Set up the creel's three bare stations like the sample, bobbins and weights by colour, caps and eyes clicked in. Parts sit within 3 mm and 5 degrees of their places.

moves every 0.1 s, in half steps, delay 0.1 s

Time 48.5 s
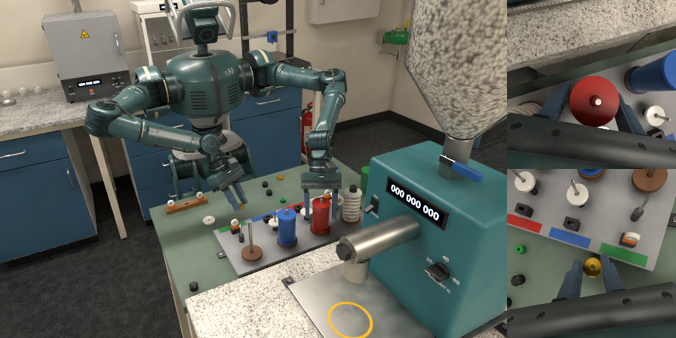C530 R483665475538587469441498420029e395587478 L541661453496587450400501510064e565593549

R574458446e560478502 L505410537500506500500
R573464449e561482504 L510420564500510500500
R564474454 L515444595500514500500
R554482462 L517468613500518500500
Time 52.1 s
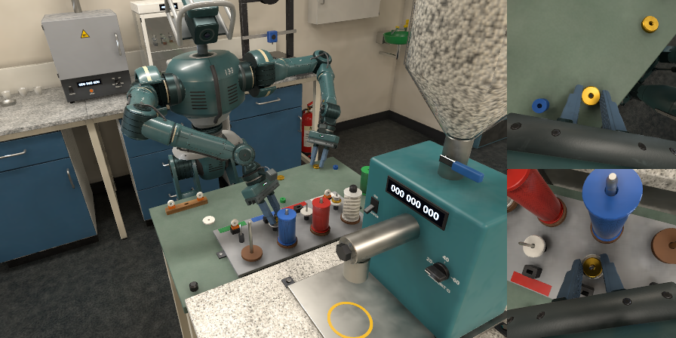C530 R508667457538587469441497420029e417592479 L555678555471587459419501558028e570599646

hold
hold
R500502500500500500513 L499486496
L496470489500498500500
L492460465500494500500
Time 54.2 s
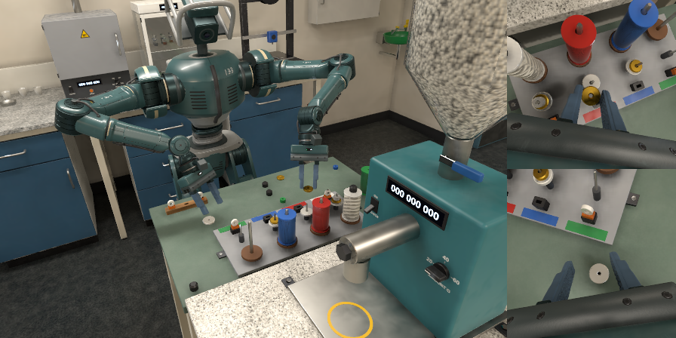C530 R458666474539587470441498420056e369588485 L535653475494587451401500513028e575586565

R491530503 L498526484500496500500
R500520500 L501522497
R502512499 L500514500
L501506502
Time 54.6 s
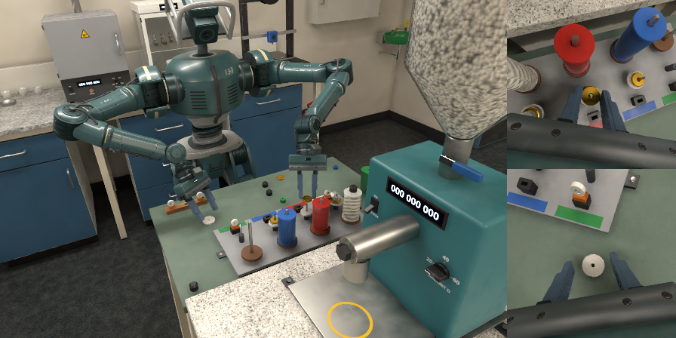C530 R455673475538587470441498419056e367592486 L534657470495587450400500509028e573588560

R500502500
hold
L500500500
R500502500
R500512500 L500504500
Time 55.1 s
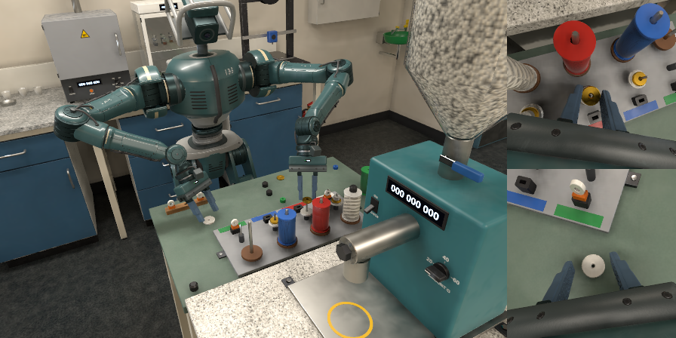C530 R455674475538587470441498419056e367593486 L534658470495587450400500510028e573589560

R500522500 L500508500
R500522500 L500514500
R502516499500500500460 L500518500
R500508500500500500460 L500524500
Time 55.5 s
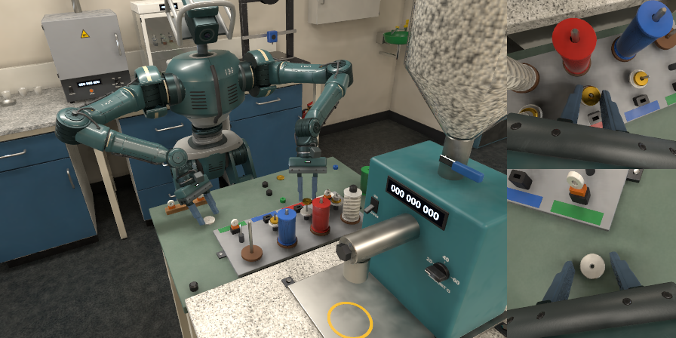C530 R455677475538587470441498419056e368595485 L534659470495587450400500510028e573590559

R500502500500500500460 L502528499
R500500500500500500460 L502528499
R500500500500500500490 L501524497
R500500500500500500490 L499518498
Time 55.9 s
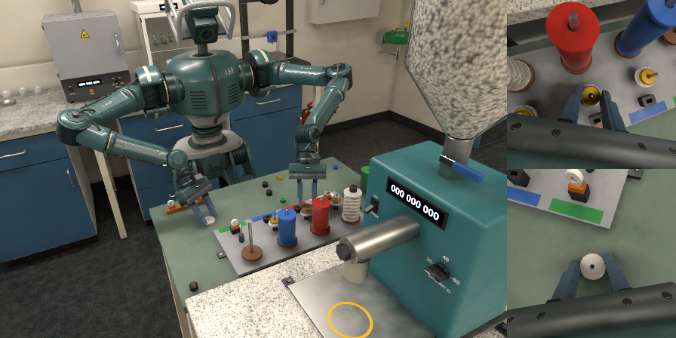C530 R455678475538587470441498419038e368595485 L534665470495587450400500510028e572592559

R499500498500500500490 L501510497
L502504499
hold
hold
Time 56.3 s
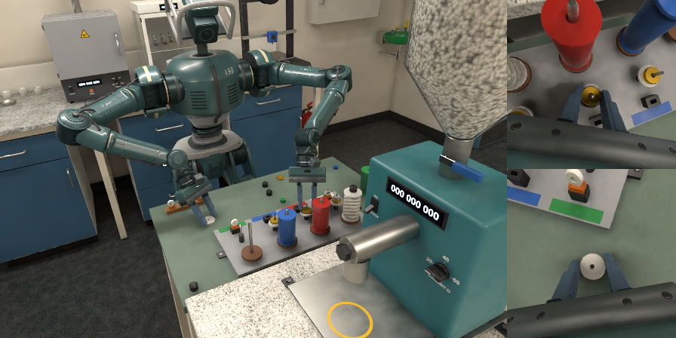C530 R455678475538587470441498419038e368595485 L534667470495586450400500510028e572594558

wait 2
R502488499 L501504497499500498513
R503476497
R512462487
R522456477 L500498500
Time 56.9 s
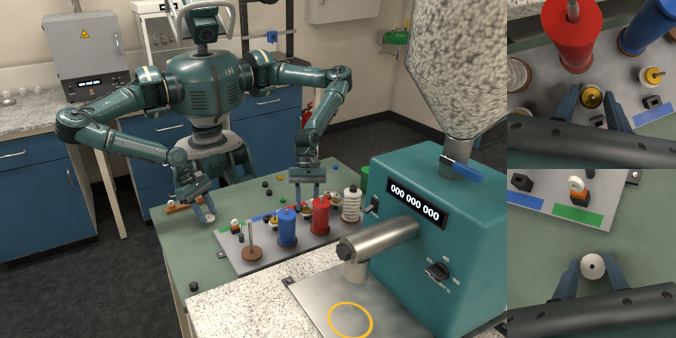C530 R456674474538587470441498420038e368593485 L534668470496586450400501510041e572594558

R535448462 L499482503
R548446449 L498464505
R555448440e552464484 L490442514
R560454436e553470483 L481432530
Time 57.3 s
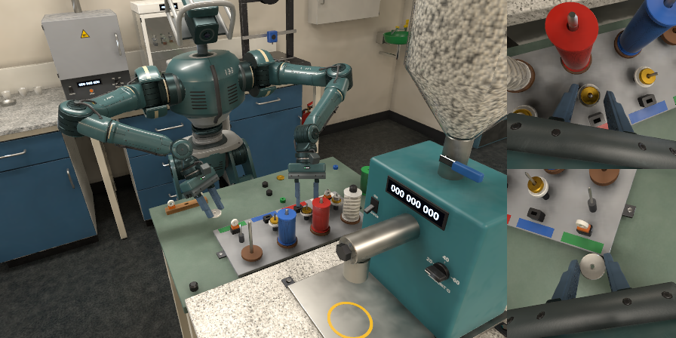C530 R464664466538587470441498420038e372588484 L533663471496586450400501510041e572592559

R560458436497500499500e554478485 L461444556
R558464437e555484487 L446470581
R552474443 L434500596e510488522
R543484453 L432522601503500501497
